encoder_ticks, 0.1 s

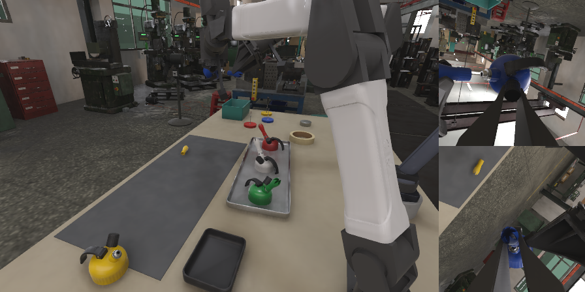R joints 23 2 87 35 86 45, 462 -84 275, 74 39 -55, 4 79 62, 16. L joints 30 25 68 13 64 -6, 531 -57 287, 52 -82 -24, 84 54 -2, 18. Camera 178 583 363, 41 -81 -43, -89 -46 1
2306,2066,3033,2451,3021,2555,16,2393,2330,2820,2196,2775,1980,18

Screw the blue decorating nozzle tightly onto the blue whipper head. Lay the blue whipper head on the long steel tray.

2306,2066,3033,2451,3029,2559,6,2393,2330,2820,2196,2765,1975,8
